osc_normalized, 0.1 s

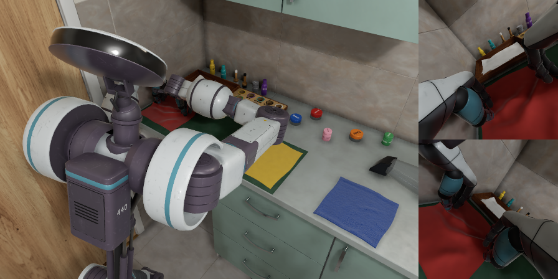R 706 213 51, 3 2 -100, 99 14 3, 5, tips 20 44 152, 31 71 155, 5 69 154. L 748 386 51, 2 5 -100, -100 9 -2, 4, tips 21 -46 153, 30 -70 154, 6 -70 154. Base. Camera -394 -490 1004, 66 35 -66, 43 -90 -5

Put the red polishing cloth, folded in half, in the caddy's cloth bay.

[0.002, 0.002, -0.003, 0.000, 0.000, 0.000, 0.80, 0.003, -0.008, 0.003, 0.000, 0.000, 0.000, 0.000, 0.008, 0.000, 0.000, 0.000, -0.004, 0.000, 0.000, 0.000, 0.81, 0.000, 0.000, 0.000, 0.000, 0.000, 0.000, 0.000, 0.000, 0.000, 0.000, 0.000, 0.000]
